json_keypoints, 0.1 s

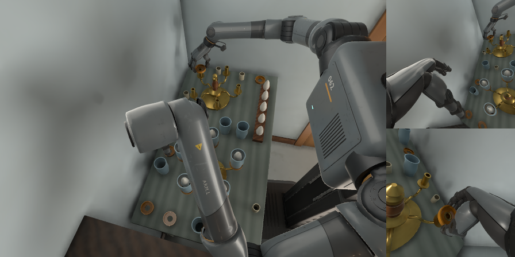R 505 -582 155, 1 -2 -100, 92 39 0, 52, tips 17 12 123, 27 80 124, 6 80 124, -14 43 56. L 559 48 524, 0 -1 -100, -62 78 -1, 96, tips 17 13 122, 29 -106 123, 6 -107 125, -13 -40 67. Base. Camera 394 319 1018, 12 -51 -86, -99 -9 -8
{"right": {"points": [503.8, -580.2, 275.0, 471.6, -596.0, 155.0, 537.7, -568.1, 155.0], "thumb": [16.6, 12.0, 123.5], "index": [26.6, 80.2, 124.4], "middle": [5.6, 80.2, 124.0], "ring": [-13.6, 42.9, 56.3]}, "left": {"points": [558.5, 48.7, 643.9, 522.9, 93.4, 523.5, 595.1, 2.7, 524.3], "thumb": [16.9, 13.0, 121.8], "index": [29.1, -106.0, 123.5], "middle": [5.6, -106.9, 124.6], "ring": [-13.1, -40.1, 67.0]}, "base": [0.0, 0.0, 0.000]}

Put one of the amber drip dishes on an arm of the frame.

{"right": {"points": [503.9, -580.2, 270.7, 478.6, -593.3, 150.7, 531.0, -571.2, 150.8], "thumb": [18.1, 31.3, 121.3], "index": [25.7, 69.9, 123.4], "middle": [5.6, 71.0, 122.2], "ring": [-13.5, 42.9, 56.2]}, "left": {"points": [558.5, 48.8, 643.9, 522.9, 93.5, 523.5, 595.1, 2.8, 524.3], "thumb": [16.9, 12.7, 122.0], "ring": [-12.9, -40.2, 66.9]}}
